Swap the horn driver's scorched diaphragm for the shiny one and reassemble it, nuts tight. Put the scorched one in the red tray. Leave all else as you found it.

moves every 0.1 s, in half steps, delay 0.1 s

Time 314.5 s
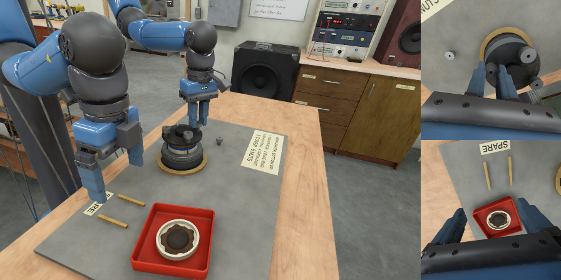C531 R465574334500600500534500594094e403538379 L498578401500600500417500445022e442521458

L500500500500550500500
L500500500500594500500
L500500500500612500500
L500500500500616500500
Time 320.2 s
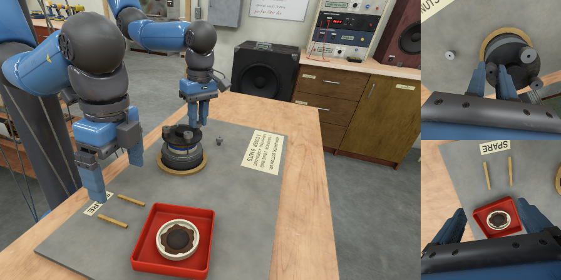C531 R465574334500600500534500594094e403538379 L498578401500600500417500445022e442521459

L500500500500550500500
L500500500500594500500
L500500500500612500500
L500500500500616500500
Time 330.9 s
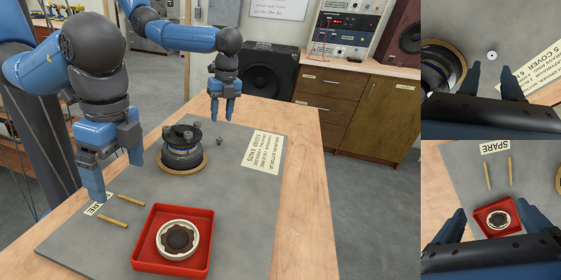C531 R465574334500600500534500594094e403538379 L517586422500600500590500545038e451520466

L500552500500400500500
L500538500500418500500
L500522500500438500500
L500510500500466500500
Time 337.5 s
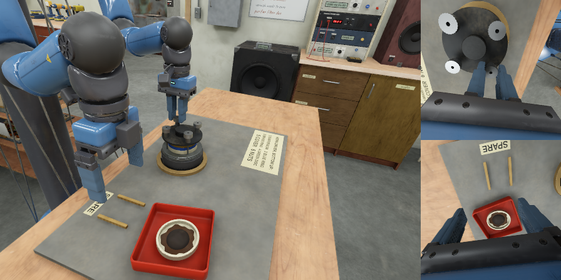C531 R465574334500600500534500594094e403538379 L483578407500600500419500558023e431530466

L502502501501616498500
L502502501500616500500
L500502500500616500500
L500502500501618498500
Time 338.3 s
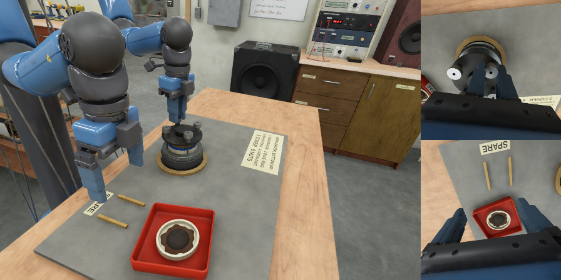C531 R465574334500600500534500594094e403538379 L483578407500600500574500567023e431530466

L500500500500616500500
L500500500500616500500
L500500500500616500500
L500500500500616500500
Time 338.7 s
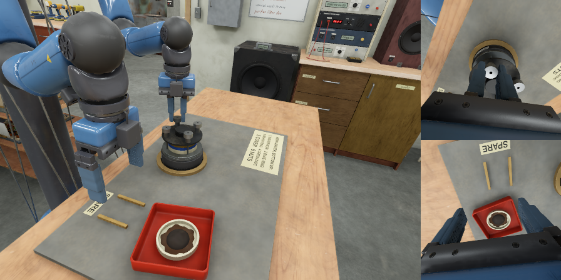C531 R465574334500600500534500594094e403538379 L483578407500600500599500485023e431530466

L500500500500616500500
L500500500500616500500
L500500500500608500510
L500500500500566500507
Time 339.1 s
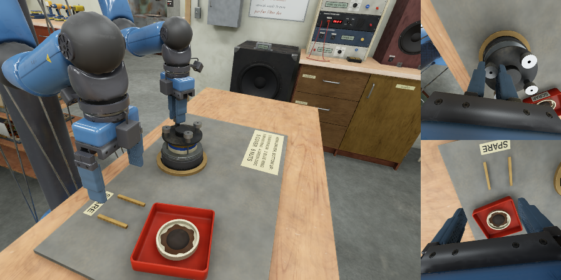C531 R465574334500600500534500594094e403538379 L483578407500600500551500414023e431530466

L500500500500522500500
hold
hold
hold
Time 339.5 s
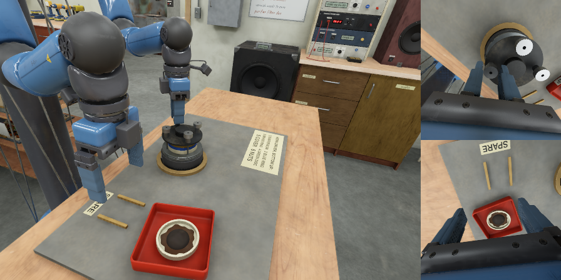C531 R465574334500600500534500594094e403538379 L483578407500600500533500406030e431530466

hold
hold
L500500500500450500500
L500500500500400500500
L500498500500386500500
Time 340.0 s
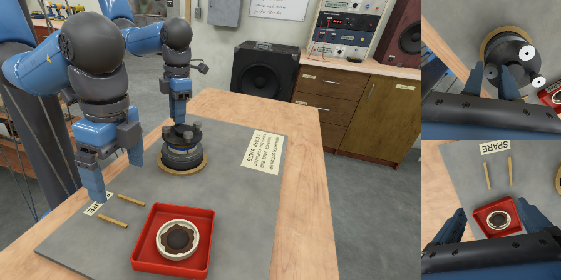C531 R465574334500600500534500594094e403538379 L483578407500600500574500432030e431530466

L500498500500386500500
L500500500500384500500
L499500502500384500500
L499500502500384500500
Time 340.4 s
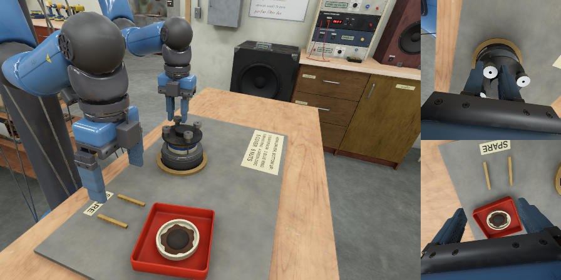C531 R465574334500600500534500594094e403538379 L483578407500600500600500503030e431530466

L500500500500386500500
L500500500500386500500
L500498500500384500500
L500500500500384500500
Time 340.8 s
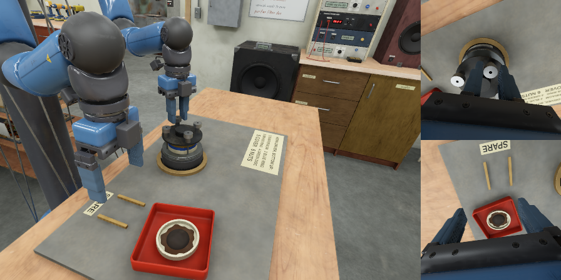C531 R465574334500600500534500594094e403538379 L483578407500600500560500580030e431530466

L500500500500384500500
L497500501500384500500
L498498499500384500500
L500498500500386500500
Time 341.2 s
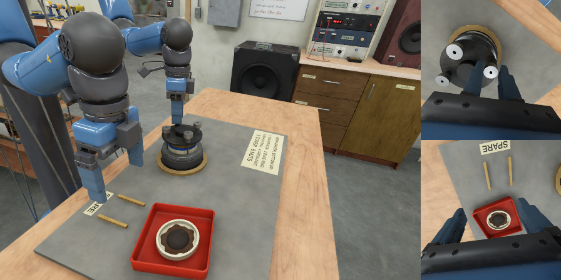C531 R465574334500600500534500594094e403538379 L483578407500600500475500597030e431530466

L500500500498386499500
L499500502500384500500
L500500500500384500500
L500498500500384500500
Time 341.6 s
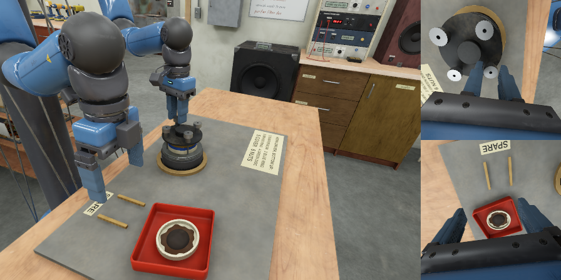C531 R465574334500600500534500594094e403538379 L483578407500600500409500542030e431530466

L500500500500384500500
L500500500500384500500
L500498500500392500470
L500498500500434500500
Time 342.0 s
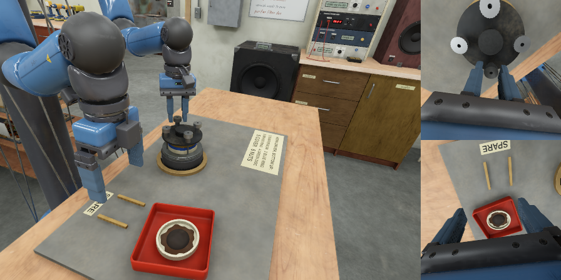C531 R465574334500600500534500594094e403538379 L483578407500600500409500458030e431530466

L500500500
hold
L500500500500508500500
L500500500500548500500
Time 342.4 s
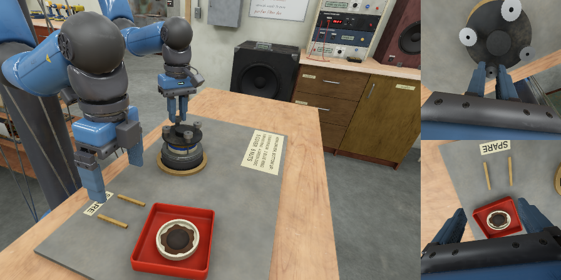C531 R465574334500600500534500594094e403538379 L483578407500600500410500456022e431530466

L500500500500594500500
L500500500500612500500
L500500500500614500500
L502500501500616500500
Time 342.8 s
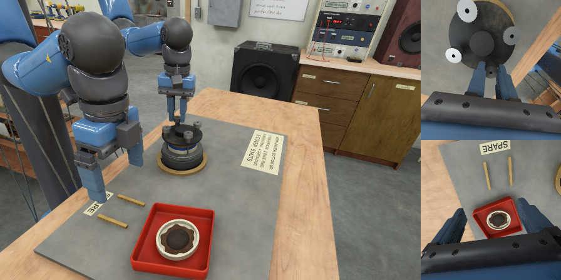C531 R465574334500600500534500594094e403538379 L483578407500600500408500539022e431530466

L502500501500616500500
L502500501500616500500
L502500501500616500500
L502500501500616500500
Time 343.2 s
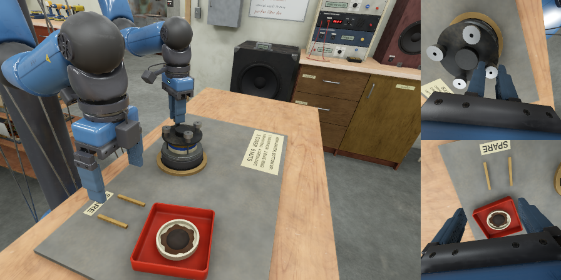C531 R465574334500600500534500594094e403538379 L483578407500600500462500593022e431530466

L502500501500616500500
L502500501500616500500
L500500500500614500500
L500500500500614500500
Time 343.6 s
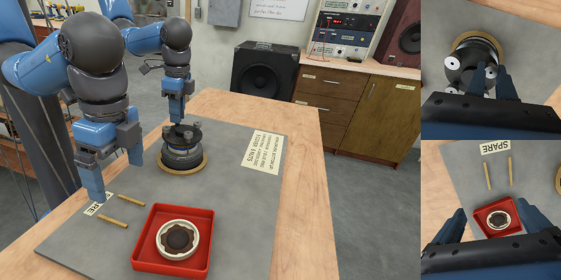C531 R465574334500600500534500594094e403538379 L483578407500600500548500588022e431530466

L500500500500616500500
L500500500500616500500
L500500500500616500500
L500500500500616500500
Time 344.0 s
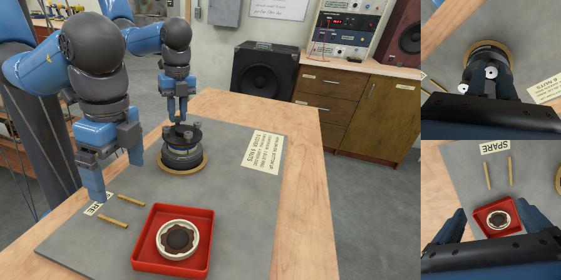C531 R465574334500600500533500594094e403538379 L483578407500600500598500518022e431530466

L500500500500616500500
L500500500500616500500
L500500500500616500500
L500500500500616500500
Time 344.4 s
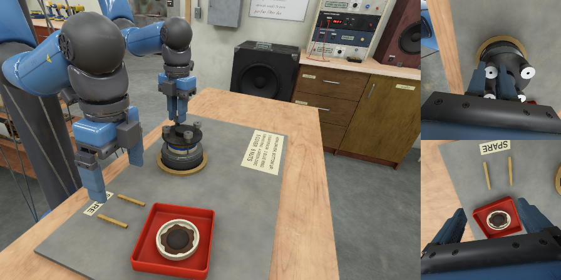C531 R465574334500600500534500594094e403538379 L483578407500600500576500434022e431530466

L500500500500606500510
L500500500500566500508
hold
hold
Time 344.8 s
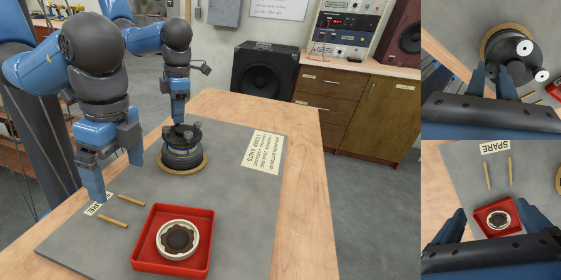C531 R465574334500600500534500594094e403538379 L483578407500600500533500406032e431530466

L500500500500500500500
hold
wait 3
L500498500500450500500
L500500500500400500500
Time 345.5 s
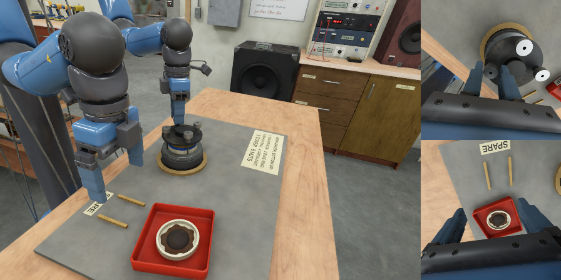C531 R465574334500600500534500594094e403538379 L483578407500600500539500408030e431530466

L500500500500386500500
L499500502500386500500
L499498502500386500500
L500498500500384500500
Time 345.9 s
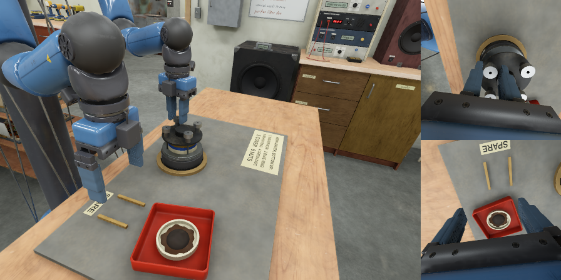C531 R465574334500600500534500594094e403538379 L483578407500600500595500470030e431530467

L500500500500384500500
L500500500500384500500
L500500500500384500500
L500500500500384500500
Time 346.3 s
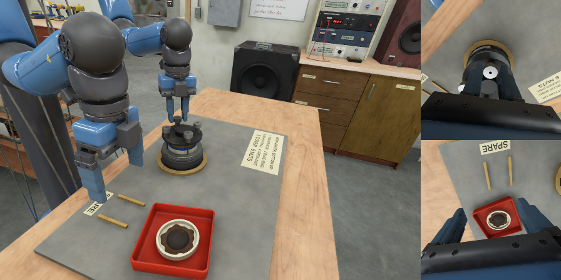C531 R465574334500600500534500594094e403538379 L483578407500600500576500565030e431530466

L498500499500384500500
L498498499500384500500
L500498500498386499500
L500500500498386499500
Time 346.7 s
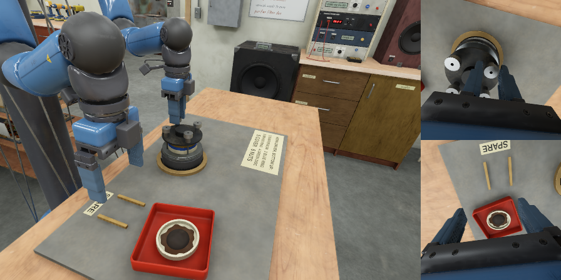C531 R465574334500600500534500594094e403538379 L483578407500600500509500600030e431530466

L499500502500384500500
L499500502500384500500
L500500500500384500500
L500500500500384500500
